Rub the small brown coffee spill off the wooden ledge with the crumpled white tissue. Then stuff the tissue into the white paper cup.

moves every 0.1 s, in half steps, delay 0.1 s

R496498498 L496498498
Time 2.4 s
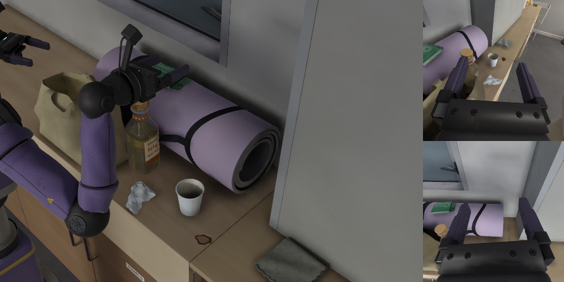C541 R487631456563507577577488438068e449680400 L402663513595507471471504404068e303674514

R499510506498498504500
R500528520495498511492
R500548533489496519500
R500566547485492526495
R497578554483492527500
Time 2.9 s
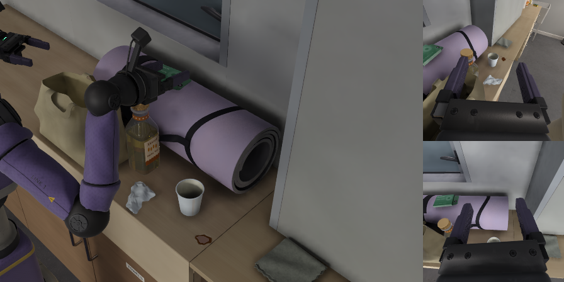C541 R487640462560518578580493440055e449680400 L402663513595507471471504404068e303673514

R493588557481494526495
R487594556479494526500 L496500498
R481596551476492527495
R472598546475492526500
R465600541475494526494
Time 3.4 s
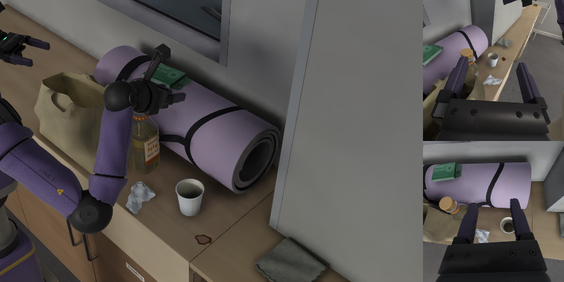C541 R485666478546548575584503446045e450681402 L402663513595507471471504404068e303674514

R461600537474494523500
R457600531473492520495
R451598524469492519500
R448598517468494516494
R445596509469494514500
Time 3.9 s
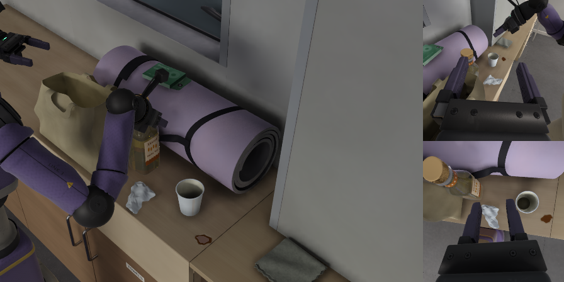C541 R473694487530574560586506450028e449685410 L401663513595507471471504404068e303674514

R442594501468492512495e480528528
R446598497469492510500
R453600496472494507500
R469600496480496504500
R485602499490498502500
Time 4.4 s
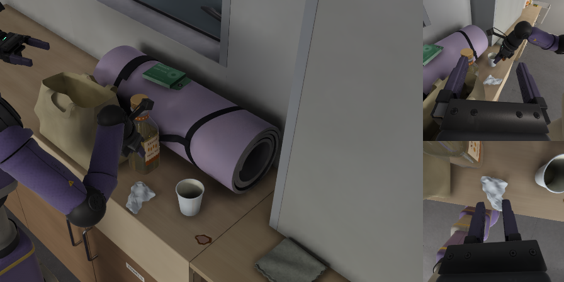C541 R459722488519590538589500454023e443692416 L401663513595507471471504404068e303674514

R494604504
R500604504
R503588504
R504564502
R502538501
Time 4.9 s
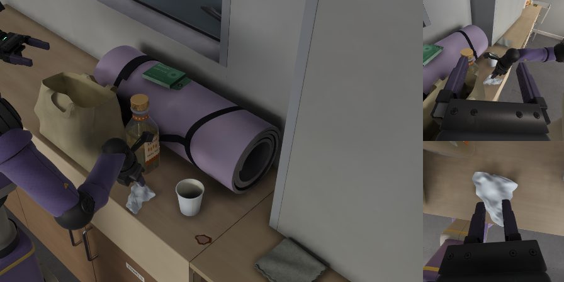C541 R458750490518592536589500455023e436698419 L401663514595507471471504404068e303674514

R501514498
hold
hold
hold
hold
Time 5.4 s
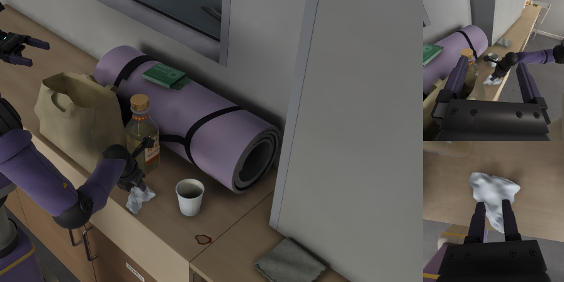C541 R459753490519591536589500455023e435699420 L401663513595507471471504404068e303674514

hold
R502496496
hold
R499498497
hold
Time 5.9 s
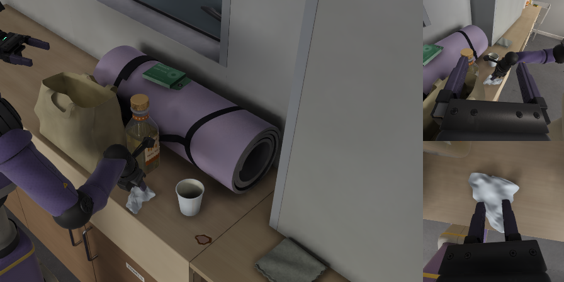C541 R459753490519591536589500455023e435699420 L401663514595507471471504404068e303674514

hold
hold
R501504498
R503508499
R503508499
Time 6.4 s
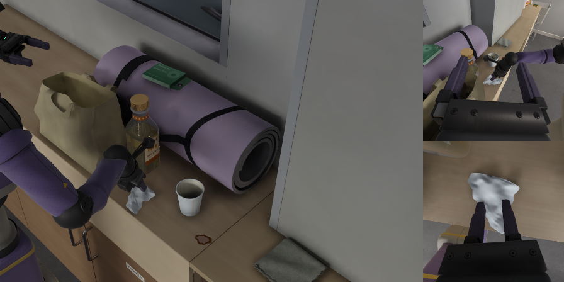C541 R459754490519591536589500455023e435699420 L401663514595507471471504404068e303674514

R502508501
R503510499
R503510499
R501508498
R499508497
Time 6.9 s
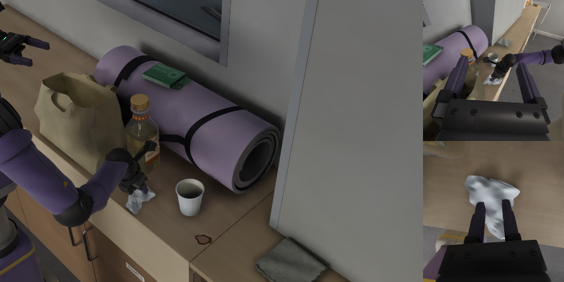C541 R460757491519591536589500455023e435699421 L401663514595507471471504404068e303674514

R499510497
R499510497
R499510497
R501510498
R501508498
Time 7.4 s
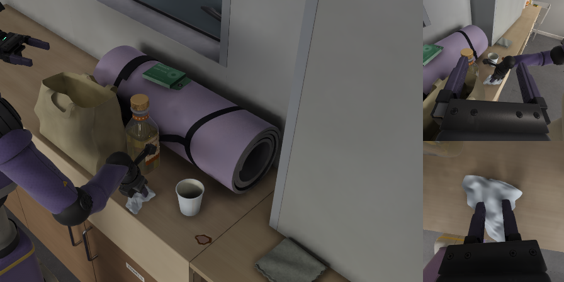C541 R460760491519591536589500455023e434700422 L401663514595507471471504404068e303674514

R499508497
R499510497
R499498497
hold
hold
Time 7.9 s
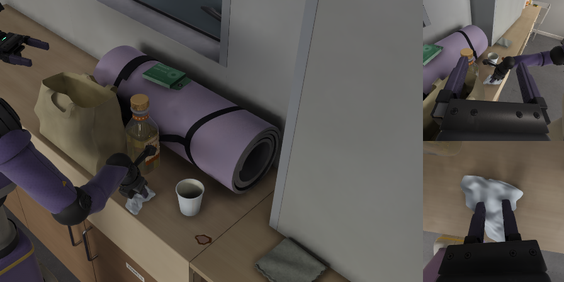C541 R460760491519591536589500455023e434700423 L401663513595507471471504404068e303674514

hold
hold
hold
R499500497
R499502497500500500490
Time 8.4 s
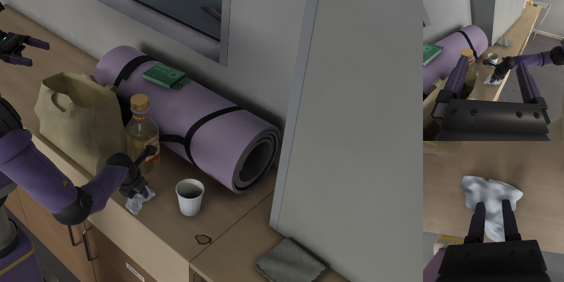C541 R460761491519591536589500455023e434700423 L401663513595507471471504404068e303674514

R499502497500498500490
R499500497500498500490
R501502498500500500493
R501502498500502500494
R500500496500500500495
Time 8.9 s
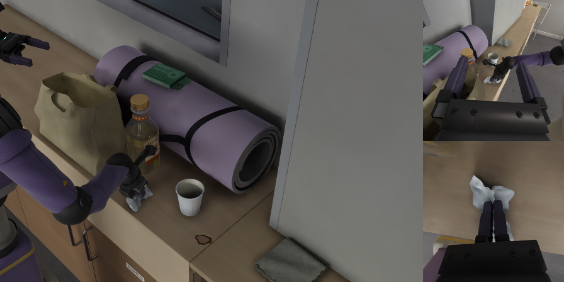C541 R460761491519591536589500455003e434700423 L401663514595507471471504404068e303674514

hold
hold
R499500497
R499488497
R499474497
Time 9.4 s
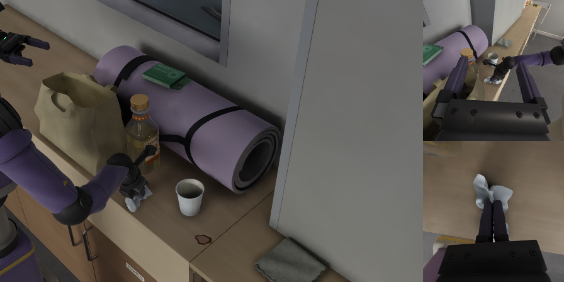C541 R460760491519591536589500455002e434700423 L401663514595507471471504404068e303674514

R499458497
R499450497
R501456498
R501468498
R499482497
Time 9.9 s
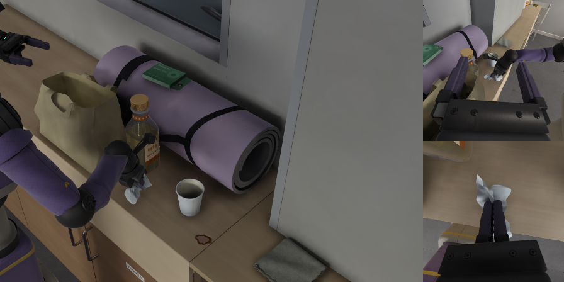C541 R460749491519591536589500455002e436698420 L401663513595507471471504404068e303674514

hold
hold
hold
hold
R502480496500506500500
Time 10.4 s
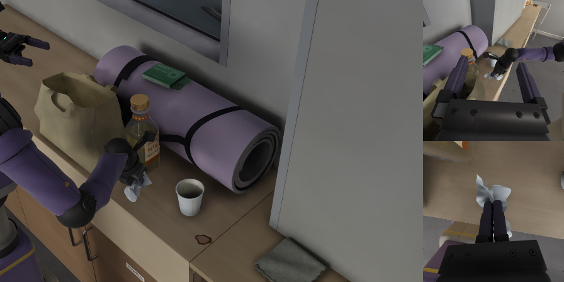C541 R460748491519591536589500455002e437698419 L401663514595507471471504404068e303674514

R505458494500514500500
R518444480499522502500
R535438463499528502500
R553452448499530502500
R566474434497528501500
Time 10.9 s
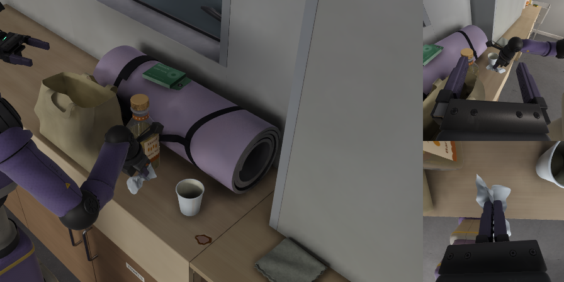C541 R466735485524592532580500439002e439696416 L401663514595507471471504404068e303674514

R571488429497524501500
R569496429500522500500
R569500429500522500500
R568502430498524499500
R568506430498524499500
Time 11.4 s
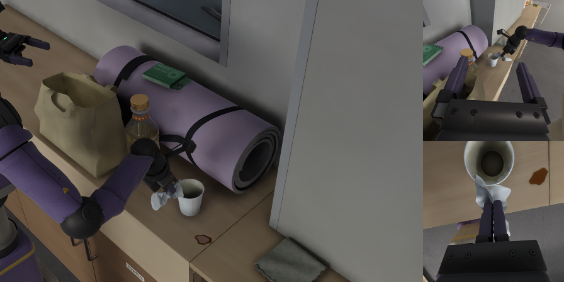C541 R485733466529592525564501423002e444689406 L401663513595507471471504404068e303674514

R566514434497524501500
R556538442497520501500
R544562454498514499500
R525578470
R509584486
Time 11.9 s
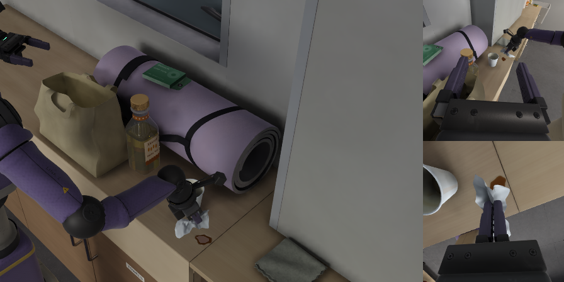C541 R501744451532593518549500413002e445687405 L402663513595507471471504404068e303674514

R500570496
R497550501
R496536500
R496524500
R491512505501500498500
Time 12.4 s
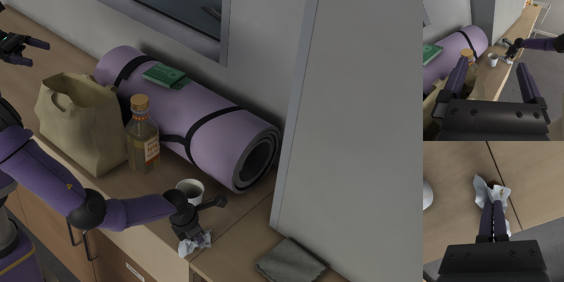C541 R502760450533593518549500413002e444691413 L402663513595507471471504404068e303674514

R488504507
R482504505
R481504498502500501500
R488502488
R498500481500500500500
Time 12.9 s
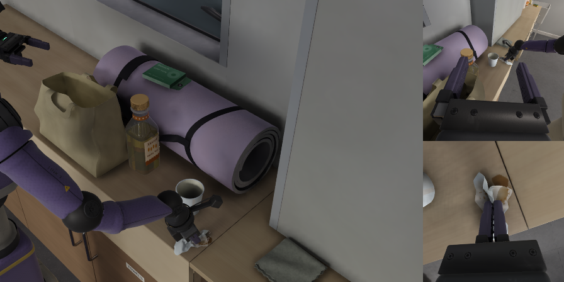C541 R500761451534592519549500413002e442693413 L401663513595507471471504404068e303674514

R513498482
R526496488501500498500
R528496502
R521498516501502498500
R509500524
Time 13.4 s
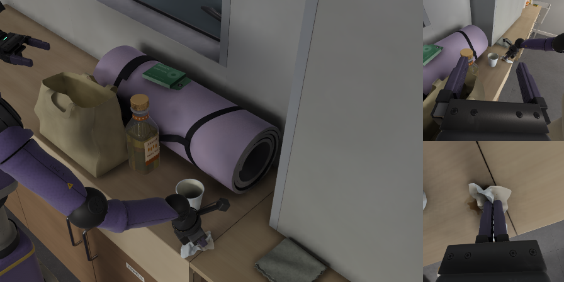C541 R505761449535592520549500413002e444691414 L402663513595507471471504404068e303674514

R494500526501500498500
R481502522
R471504515501500498500
R471504500501500498500
R476504486503500499500
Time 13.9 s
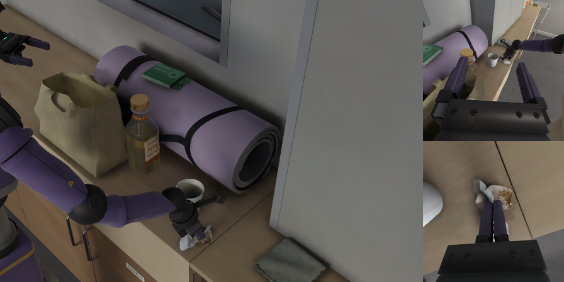C541 R503761454537591520549499413002e444692417 L401663513595507471471504404068e303674514

R487502476504500497500e486508478
R502500472503500495500
R517498477503500493500
R528496487504500491500
R530496501504500491500
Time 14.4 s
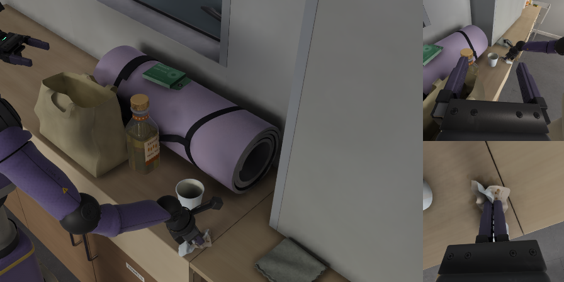C541 R504760450541588523549500413002e441693412 L401663513595507471471504404068e303674514

R524496516504502491500
R510498525504502491500
R496500527505500489500
R479502521507500490500
R470504512506500492500
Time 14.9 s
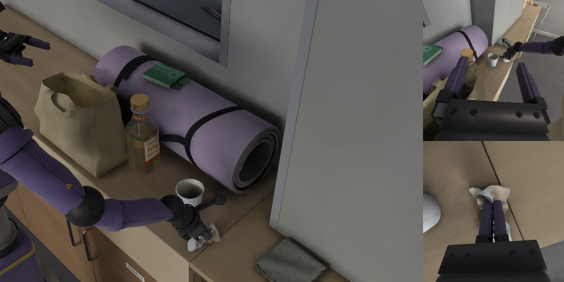C541 R508760455549583527548499413002e442693417 L402663513595507471471504404068e303674514

R471504500505500494500
R474504490503500493500
R483504490502500496500
hold
hold
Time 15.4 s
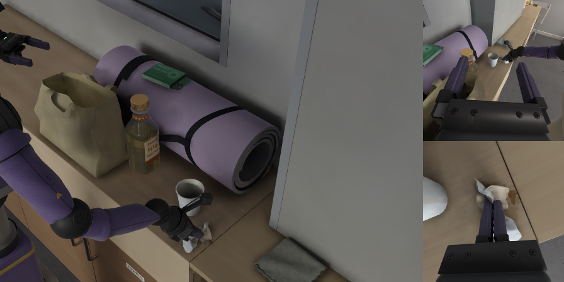C541 R502760455555578530549500413002e436697412 L401663513595507471471504404068e303674514

R501502483501500498500
R508500473503500495500
R521498474503500493500
R529496485504500491500
R530496503504500491500
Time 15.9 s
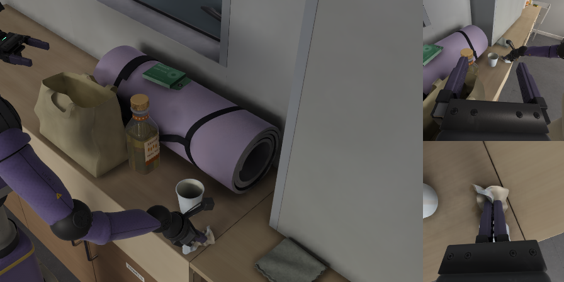C541 R506760451558575532549500413002e437696410 L401663513595507471471504404068e303674514

R523496517506502492500
R509498524506502492500
R500500524504500491500
R502498519
R512496512501500498500
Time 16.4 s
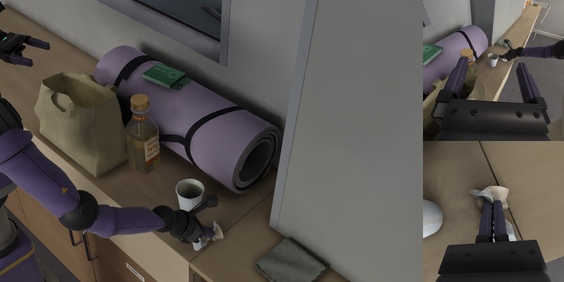C541 R510760456564569535549500413002e439696417 L401663513595507471471504404068e303674514

R516498512
R515502505
R502502492
R488504483
R480506477
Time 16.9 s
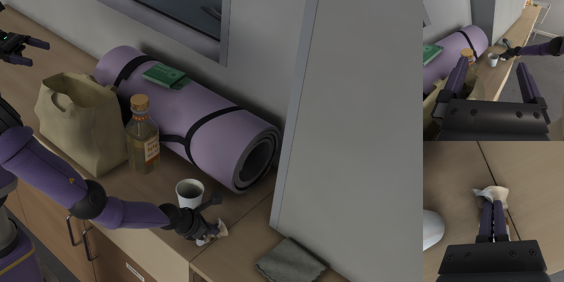C541 R513760458564568536549500413002e442694422 L401663514595507471471504404068e303674514

R477504474
R477504474
R478504476
R478504476
R478504476
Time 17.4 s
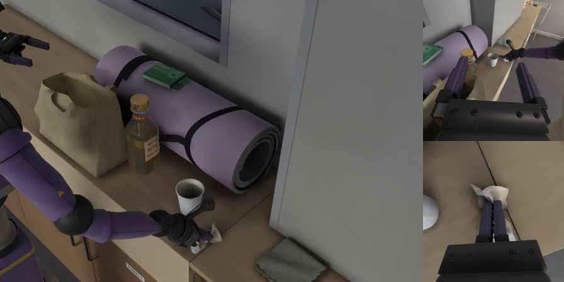C541 R508760453564568536549500413002e437697414 L401663513595507471471504404068e303674514

R478504476
R481500480
R490494498
R504486520
R515488543
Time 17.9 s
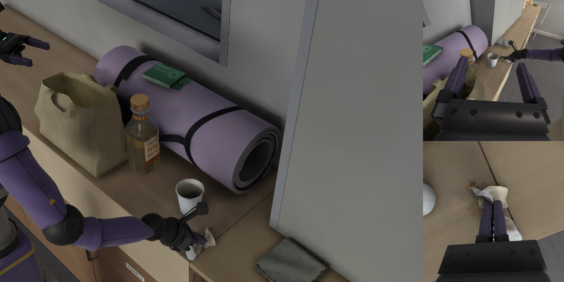C541 R505759451564568535549500413002e433698409 L401663513595507471471504404068e303674514

R519496553
R514504546
R508508530
R497508507
R484506488
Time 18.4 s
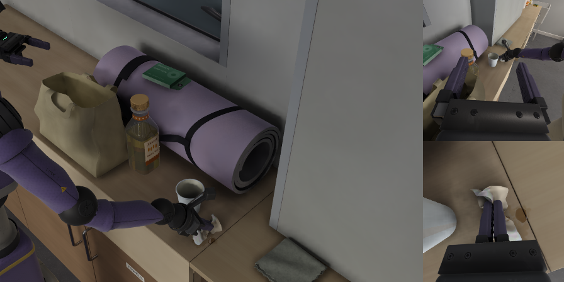C541 R509760462564568535549500413002e437698421 L402663514595507471471504404068e303674514

R479504479
R478504476
R479504475
R481504475
R480504477
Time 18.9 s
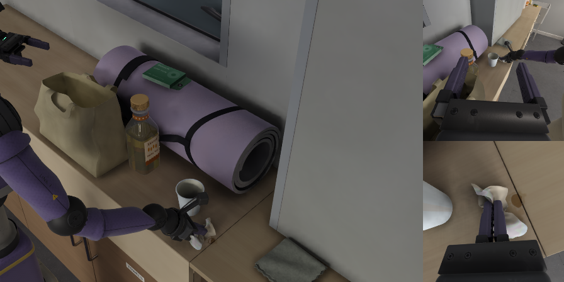C541 R505760457564568536549500413002e433700416 L401663513595507471471504404068e303674514

R478504476e478508485
R478504476e476508486
R480502477e480506486
R488502483e488504492
hold
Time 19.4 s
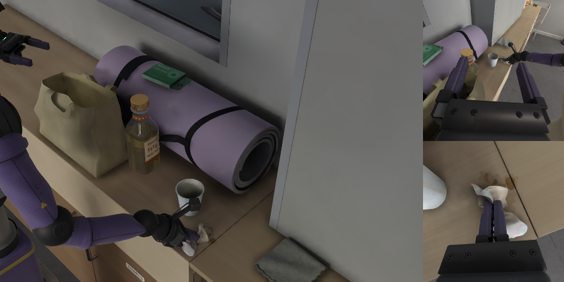C541 R500760453564568536549500413002e427701411 L401663513595507471471504404068e303674514

hold
hold
R513494501
R529486509
R546488519
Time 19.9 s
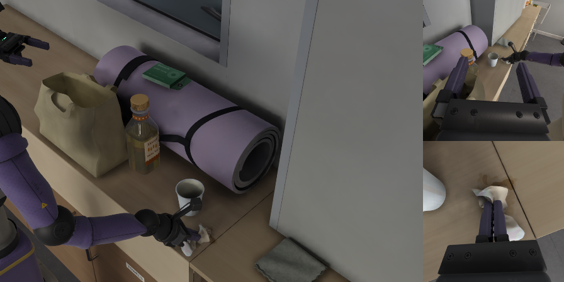C541 R502759453564568535549500413002e428701411 L401663513595507471471504404068e303674514

R555498524
R545506521
R530508512500500500500
R509506495
R491504481
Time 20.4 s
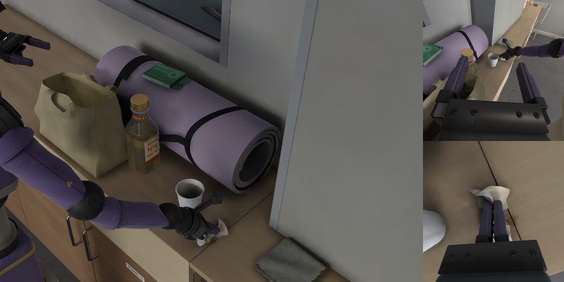C541 R514760459564568536549500413002e441695422 L402663514595507471471504404068e303674514

R480506477
R476504476
R476504476
R478504476
R478504476
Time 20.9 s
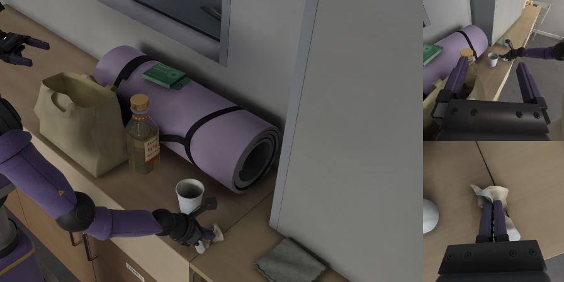C541 R510760454564568536549500413002e437697416 L401663513595507471471504404068e303674514

R478504476
R478504476
R479500479
R490494498
R504488520
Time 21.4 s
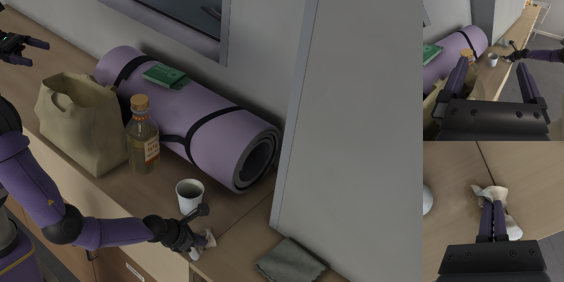C541 R505760449564568536549500413002e432699410 L401663513595507471471504404068e303674514

R514488542
R517496552
R515502547
R508508530
R495510506
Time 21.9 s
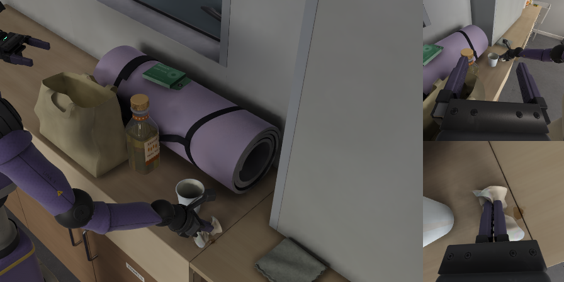C541 R509759461564568536549500413002e435699420 L402663514595507471471504404068e303674514

R484506486
R478504476
R477504474
R479504475
R479504475
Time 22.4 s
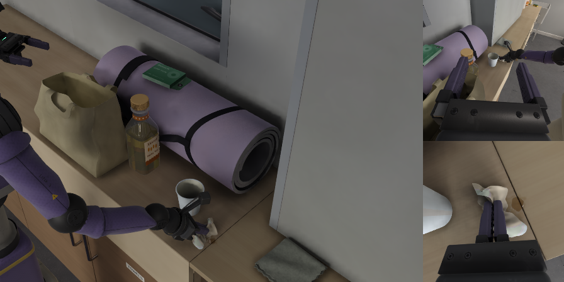C541 R506760458564568536549500413002e433700418 L401663513595507471471504404068e303674514

R479504475
R477504474
R477504474
R480498477
R486482487
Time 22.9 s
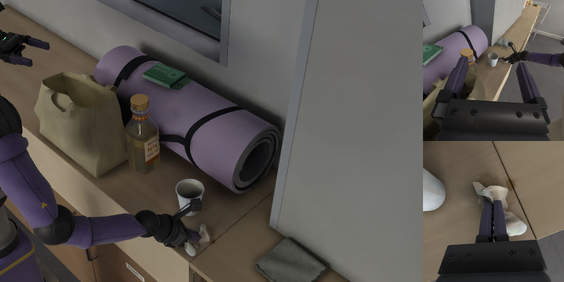C541 R500760452564568536549500413002e427702411 L401663513595507471471504404068e303674514

R495460497498500504500
R497434505497500505500
R497414512495500506500
R497408521495500506500
R495412533496500509500
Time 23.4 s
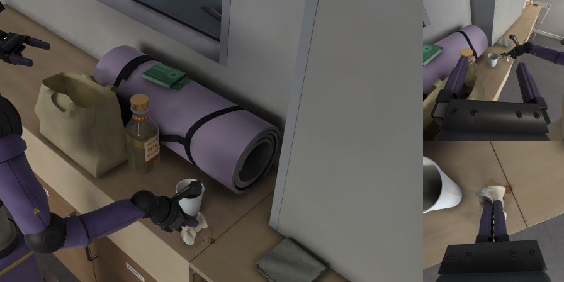C541 R499744454561572534549499413002e424701406 L401663513595507471471504404068e303674514

R493430548492500516500
R492452560490498522500e552488549
R491470575486498524500e565476559
R489484579485498526500e571466566
R490494564487500523500e554466559
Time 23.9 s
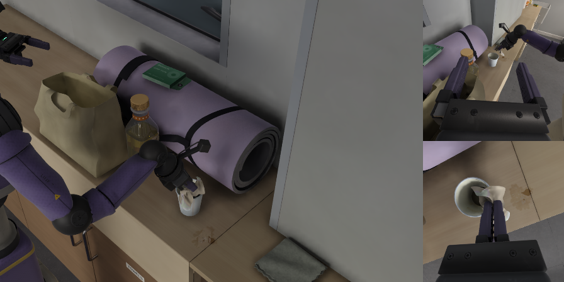C541 R497730471546585526550500413002e436698415 L402663513595507471471504404068e303674514

R493498543492500516500e536474546
R494498522e519484526
R496498505499500502500e506494511
hold
hold
